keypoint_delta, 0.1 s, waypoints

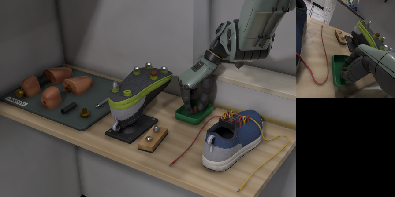R 122 821 1401, 0 100 0, -95 0 -33, 7, tips 19 38 149, 21 73 151, 8 54 76, -13 51 68. Camera 1647, -2 49 87, 100 4 0

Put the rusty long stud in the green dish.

R500474498508500504493501500t500494500i499506500m500501502r500499503
